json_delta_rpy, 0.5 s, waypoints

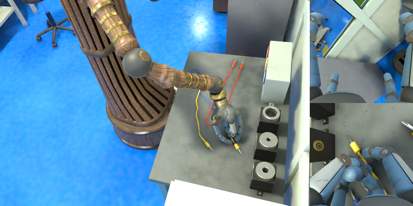R 765 -387 16, 46 -45 -76, -54 54 -65, 0, tips 0 18 151, 16 -1 178, 0 -23 112, -16 -1 178. L 576 481 399, 83 5 -56, 5 -100 -1, 195, tips 0 110 179, 110 0 179, 0 -110 179, -110 0 179. Camera 887 -1081 1282, -36 49 -80, 90 41 -15

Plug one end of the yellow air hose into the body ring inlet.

{"right": {"position": {"x": -0.8, "y": 0.7, "z": -2.8}, "rotation": {"roll": 0.2, "pitch": 0.2, "yaw": 0.0}, "thumb": {"thumb_x": 0.0, "thumb_y": 5.0, "thumb_z": -5.2}, "index": {"index_x": -19.7, "index_y": 2.9, "index_z": -11.8}, "middle": {"middle_x": 0.0, "middle_y": -2.6, "middle_z": 0.9}, "ring": {"ring_x": 19.9, "ring_y": 2.1, "ring_z": -11.8}}, "left": {"position": {"x": 0.2, "y": -0.1, "z": 0.0}, "rotation": {"roll": 0.0, "pitch": -0.1, "yaw": 0.0}}}
